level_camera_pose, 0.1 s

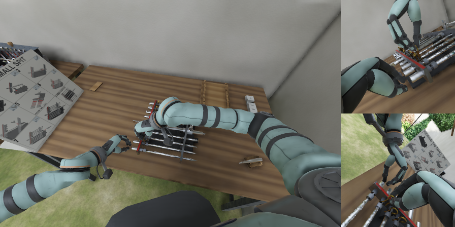R -96 488 268, -8 100 2, -99 -8 13, 0, tips 12 33 104, 18 45 105, 3 44 105. L -169 539 254, 41 88 25, -19 35 -92, 3, tips 13 -31 105, 18 -47 105, 3 -47 105. Base. Camera 614, 2 78 63, 100 -2 0
R476622317492600502401492513000t500500500i500500500m500500500 L458635314541588525481535408003t500500500i500500500m500500500 B500500500

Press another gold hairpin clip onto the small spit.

Rt500507498i500496498m501497498 L459635318541588525481535408003t500500499i499499500m500500501
